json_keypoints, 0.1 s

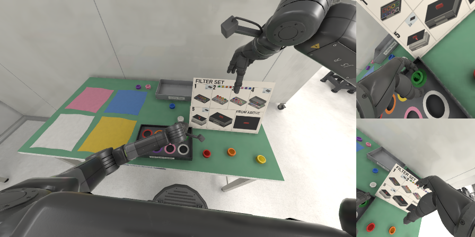R 449 -148 390, 0 0 -100, 100 0 0, 96, tips 15 -12 123, 21 106 124, 4 106 125, -13 107 122, -28 104 102. L 408 13 32, 0 1 -100, -99 14 0, 55, tips 15 -13 125, 23 -82 125, 6 -85 126, -10 -40 66, -21 -39 59. Base. Head 6 52. Camera 68 7 633, 61 6 -79, 10 -99 0
{"right": {"points": [449.3, -148.5, 509.6, 391.4, -148.1, 389.5, 507.4, -148.1, 389.6], "thumb": [14.9, -12.0, 123.1], "index": [21.1, 105.6, 124.2], "middle": [3.9, 106.3, 125.3], "ring": [-12.6, 106.7, 121.6], "little": [-28.1, 104.4, 102.2]}, "left": {"points": [407.5, 11.8, 151.8, 370.5, 17.8, 31.8, 445.2, 7.4, 31.9], "thumb": [14.7, -13.0, 124.5], "index": [23.5, -81.8, 125.4], "middle": [6.3, -85.2, 125.5], "ring": [-10.1, -40.3, 65.7], "little": [-21.1, -39.3, 59.2]}, "base": [0.0, 0.0, 0.000], "head": [0.105, 0.906]}

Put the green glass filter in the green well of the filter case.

{"right": {"points": [449.5, -148.4, 509.5, 391.6, -148.1, 389.4, 507.6, -148.1, 389.5]}, "left": {"points": [408.3, 11.5, 151.6, 371.1, 17.5, 31.6, 445.4, 7.0, 31.6], "thumb": [14.7, -12.6, 124.5], "index": [23.5, -79.6, 125.4], "middle": [6.3, -86.7, 126.5], "ring": [-10.1, -40.5, 65.8], "little": [-21.3, -39.4, 58.5]}, "base": [-0.1, 0.1, 0.000], "head": [0.107, 0.905]}
